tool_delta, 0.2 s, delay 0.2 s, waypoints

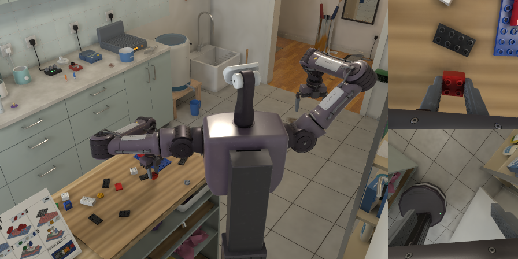R 525 934 1528, 0 100 0, 100 0 5, 110. L -219 1210 1392, 0 100 0, 69 0 72, 30. Base. Camera 1270, -1 56 83, 100 2 0

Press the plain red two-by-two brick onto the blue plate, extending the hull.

R500501500500500500500 L518526498500501502470 B500500500
